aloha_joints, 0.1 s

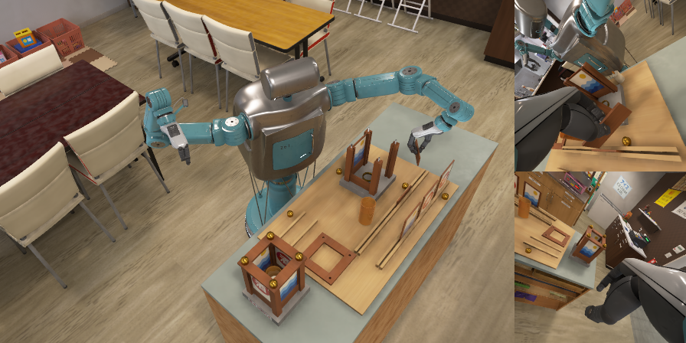R joints 103 113 -23 113 117 -111 14, 240 -469 1155, 0 0 -100, 100 0 0, 20, tips 15 22 124, 15 71 126, 7 43 74. L joints 130 59 -110 71 138 -107 -111, 490 380 989, 9 -6 -99, 60 80 1, 0, tips 15 -40 125, 21 -55 125, 3 -55 126. Torso joints 181. Base. Camera 1280 -565 2101, -65 22 -73, 42 90 -10
[2.274, 1.037, -1.915, 1.241, 2.406, -1.864, -1.939, 0.00, 0.015, -0.040, 0.125, 0.021, -0.055, 0.125, 0.003, -0.055, 0.126, 1.799, 1.971, -0.397, 1.978, 2.046, -1.942, 0.247, 0.21, 0.015, 0.022, 0.124, 0.015, 0.071, 0.126, 0.007, 0.043, 0.074, 0.181, 0.000, 0.000, 0.000]

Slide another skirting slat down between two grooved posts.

[2.339, 1.101, -1.891, 1.342, 2.433, -1.803, -1.724, 0.00, 0.016, -0.054, 0.120, 0.020, -0.047, 0.122, 0.004, -0.049, 0.123, 1.799, 1.971, -0.397, 1.978, 2.046, -1.942, 0.247, 0.21, 0.016, 0.022, 0.124, 0.016, 0.071, 0.126, 0.006, 0.043, 0.073, 0.181, 0.000, 0.000, 0.000]
